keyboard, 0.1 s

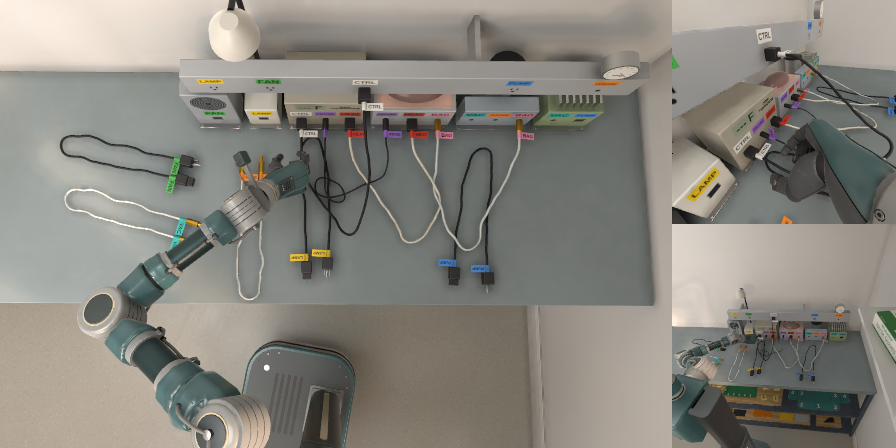R -102 1166 317, -10 77 63, 99 0 17, 17, tips 15 25 124, 15 69 125, 6 43 74, -10 40 66, -21 39 59. Base. Camera 2125, 0 99 13, 100 0 0

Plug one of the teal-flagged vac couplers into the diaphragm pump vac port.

> d1 B 8 1 -0.4
